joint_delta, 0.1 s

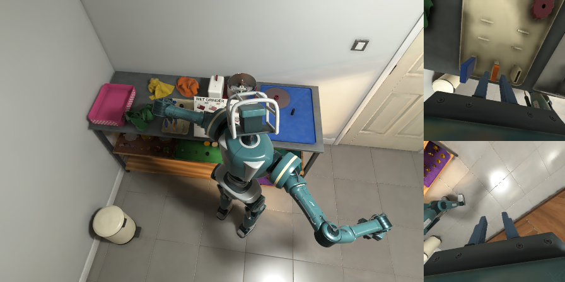R joints 81 120 -98 89 -85 74 -37, 150 -675 149, 0 0 -100, 10 -99 0, 33. L joints 60 131 -113 100 107 -44 -7, 25 633 83, -1 0 -100, 57 -82 0, 24. Torso joints 493. Base. Camera -551 -344 1578, 36 38 -85, 67 -74 -4

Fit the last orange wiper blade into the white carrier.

R500500500501500500501500 L504489491491501501495500 B500500500
